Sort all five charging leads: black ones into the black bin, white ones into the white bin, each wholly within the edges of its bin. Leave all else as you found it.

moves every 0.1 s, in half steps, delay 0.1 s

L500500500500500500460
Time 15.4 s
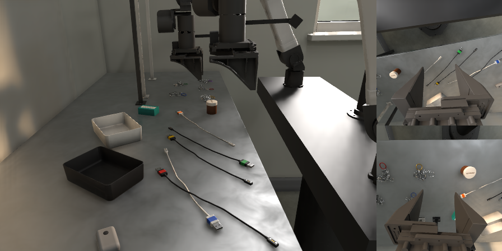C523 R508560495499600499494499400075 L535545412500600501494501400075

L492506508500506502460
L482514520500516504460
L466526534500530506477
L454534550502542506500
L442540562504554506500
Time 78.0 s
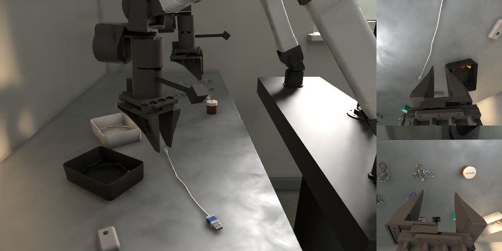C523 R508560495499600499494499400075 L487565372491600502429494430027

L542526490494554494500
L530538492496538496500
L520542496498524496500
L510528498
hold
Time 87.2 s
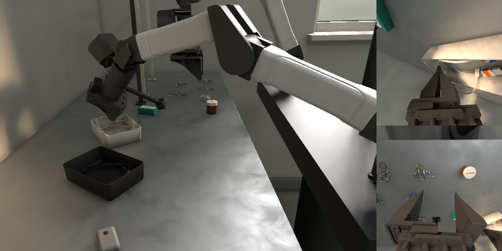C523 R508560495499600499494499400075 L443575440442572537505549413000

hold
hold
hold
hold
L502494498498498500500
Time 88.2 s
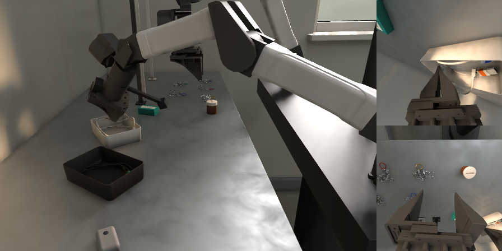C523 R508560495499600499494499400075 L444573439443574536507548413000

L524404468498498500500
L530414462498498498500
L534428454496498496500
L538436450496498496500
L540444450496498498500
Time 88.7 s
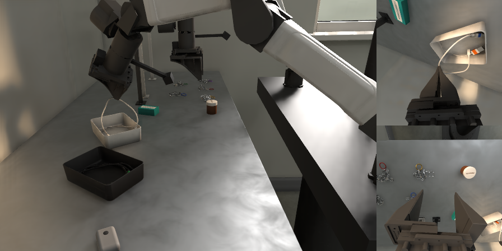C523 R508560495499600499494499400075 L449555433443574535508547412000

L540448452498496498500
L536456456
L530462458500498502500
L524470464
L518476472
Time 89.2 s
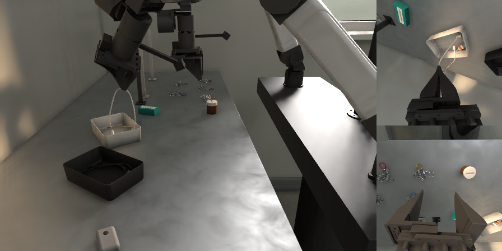C523 R508560495499600499494499400075 L457547424444577532511545411000

L510480484502498502500
hold
L500486496502500504500
hold
hold
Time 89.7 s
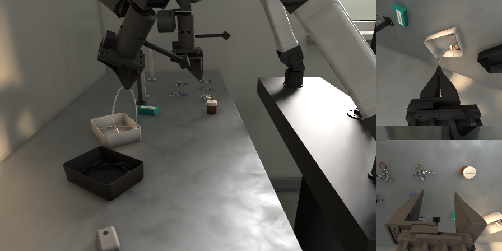C523 R508560495499600499494499400075 L460546421444577531512545411000

hold
L498484498
hold
hold
hold
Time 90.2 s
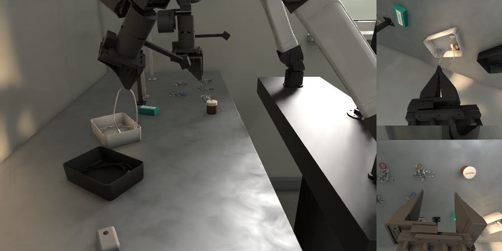C523 R508560495499600499494499400075 L460546421444577531512545411000

hold
hold
L500488496508492498500
L504492492514482492500
L506496490522470486500
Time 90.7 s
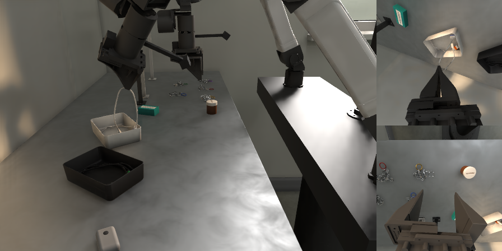C523 R508560495499600499494499400075 L460546421444577531513545412000

L510498490528460482500
L510500492530458482500
L508502494528460484500
L504512496520472488500
L498524502512482490500
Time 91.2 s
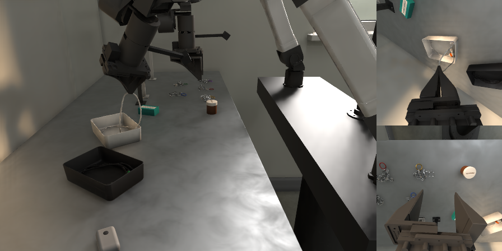C523 R508560495499600499494499400075 L462549419447579530541555427000

L488526518506492494500
L476532532502498496500
L462538542500502496500
L458540548
L458540552
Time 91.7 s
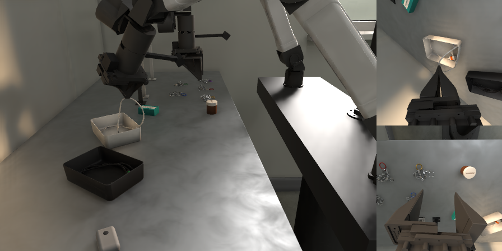C523 R508560494499600499494499400075 L458553422448580530548557433000

L458542552500504498500
L458544550500504500500
L460550546502502502500
L462552544502502504500
L466556542504502506500
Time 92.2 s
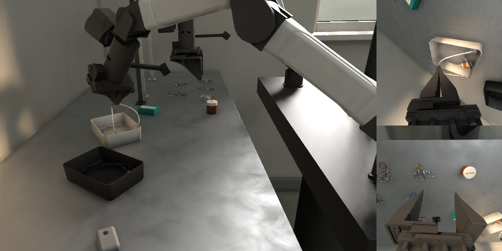C523 R508560495499600499494499400075 L449561433448579532546558432000

L472558538504502506500
L478560532504502506500
L484560522
L490556514
L492546510
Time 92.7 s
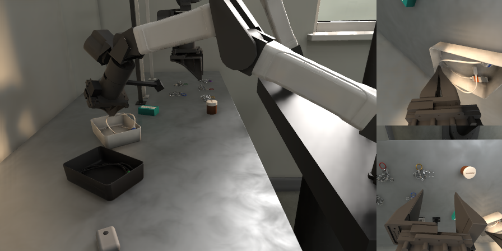C523 R508560495499600499494499400075 L443572439445576535542561433000

L496534508500500500500
L500528506
L500522506
hold
hold
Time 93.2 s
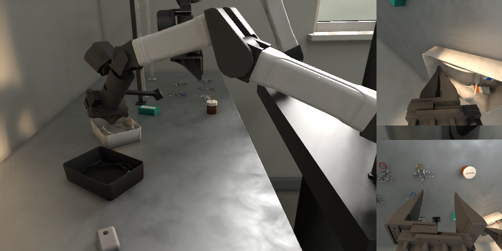C523 R508560495499600499494499400075 L442577440445576535542561433000

hold
hold
hold
hold
hold
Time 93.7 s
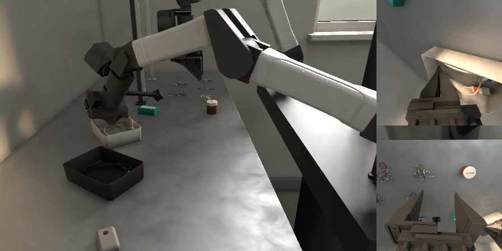C523 R508560495499600499494499400075 L442577440445576535542561433000

hold
hold
hold
hold
hold
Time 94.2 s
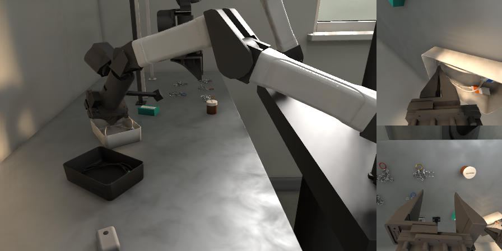C523 R508560495499600499494499400075 L442577440445576535542561433000

L500508506500500500516
hold
hold
hold
L502502504
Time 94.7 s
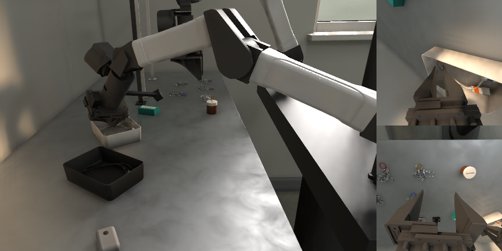C523 R508560495499600499494499400075 L442577440445576535542561433016

L504478502
L508450500500500502500
L514418498
L514392498502500504500
L512392500504500506500
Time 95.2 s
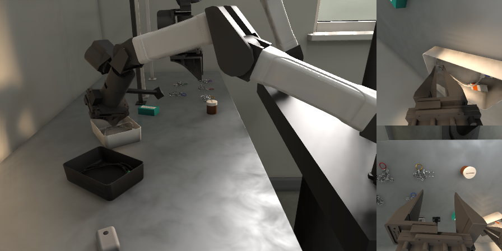C523 R508560495499600499494499400075 L443574439446577534543560433016

L510412502
L508442502
L506468502
hold
hold
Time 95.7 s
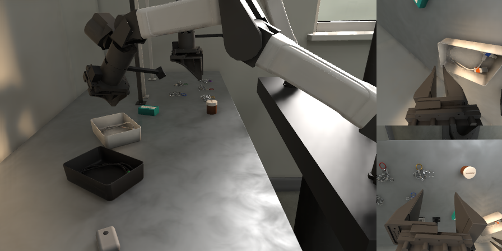C523 R508560495499600499494499400075 L445561439444575535542562433016

L512474492498504504500
L528470474494508504500
L552460452488512504500
L570450436484514506500
L587444421480518504500
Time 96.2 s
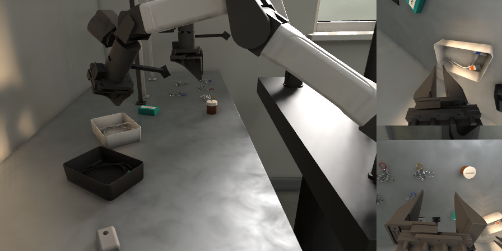C523 R508560495499600499494499400075 L449559435446577534539559429016

L597444411478520502500
L603446405476522502500
L607448407476522500500
L605452413478520500500
L597454419480520498500
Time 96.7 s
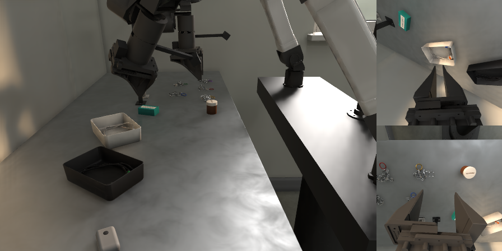C523 R508560495499600499494499400075 L469548418450581529527547416016

L580464433482516498500
L560472446486512500500
L538484466
hold
hold
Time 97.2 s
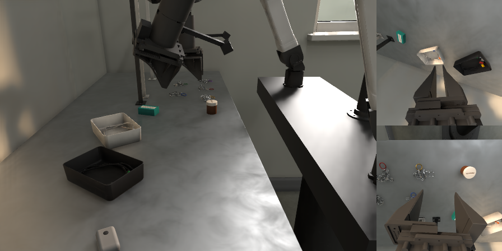C523 R508560494499600499494499400075 L484541406453585526517537409016

hold
hold
hold
hold
hold
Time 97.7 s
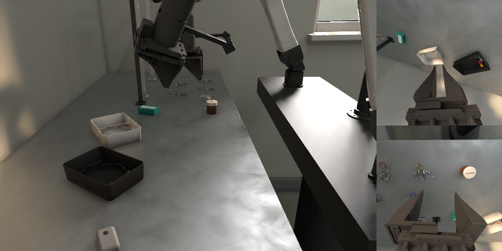C523 R508560495499600499494499400075 L485541406453585526517537409016

hold
hold
hold
hold
hold
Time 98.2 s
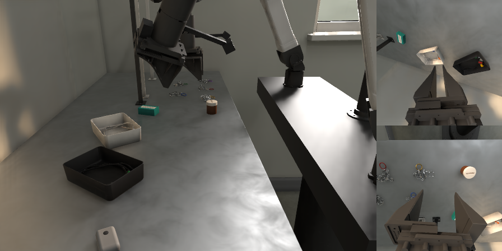C523 R508560495499600499494499400075 L485541406453585526517537409016

done
